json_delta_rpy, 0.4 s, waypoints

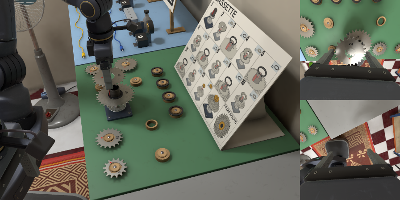R 373 -297 246, 0 0 -100, 0 -100 0, 110. L 393 213 122, 0 0 -100, 23 -97 0, 102. Base. Camera 634 -540 665, -12 76 -64, 99 10 -7

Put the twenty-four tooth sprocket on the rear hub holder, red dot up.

{"right": {"position": {"x": 0.0, "y": -0.1, "z": -0.1}}, "left": {"position": {"x": 18.0, "y": -24.1, "z": -15.2}, "rotation": {"roll": -0.3, "pitch": -0.2, "yaw": 7.0}, "grip": 0.84}, "base": {"forward": -0.1, "left": -0.1, "turn_left": 0.0}}
